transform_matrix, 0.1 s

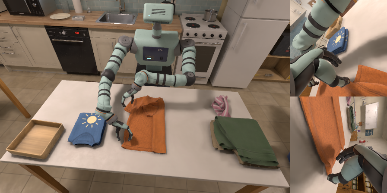R 738 -142 858, 55 11 -83, -6 99 9, 42, tips 12 12 104, 18 66 105, 4 67 105. L 508 -154 900, 14 -1 -99, -61 79 -10, 41, tips 12 -12 104, 18 -66 105, 3 -67 105. Base. Camera 1162 -9 1610, -72 -4 -70, -8 100 2
right matrix: -0.833 -0.056 0.550 0.738 0.004 0.994 0.107 -0.142 -0.553 0.091 -0.828 0.858; gripper: 0.042; thumb: 0.012 0.012 0.104; index: 0.018 0.066 0.105; middle: 0.004 0.067 0.105
left matrix: -0.781 -0.607 0.145 0.508 -0.615 0.789 -0.012 -0.154 -0.107 -0.098 -0.989 0.900; gripper: 0.041; thumb: 0.012 -0.012 0.104; index: 0.018 -0.066 0.105; middle: 0.003 -0.067 0.105
base: 0.000 0.000 0.000

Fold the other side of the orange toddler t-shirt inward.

right matrix: -0.834 -0.055 0.550 0.737 0.004 0.994 0.106 -0.142 -0.552 0.090 -0.829 0.857; index: 0.018 0.067 0.105
left matrix: -0.794 -0.602 0.086 0.487 -0.603 0.798 0.009 -0.160 -0.074 -0.044 -0.996 0.902; gripper: 0.042
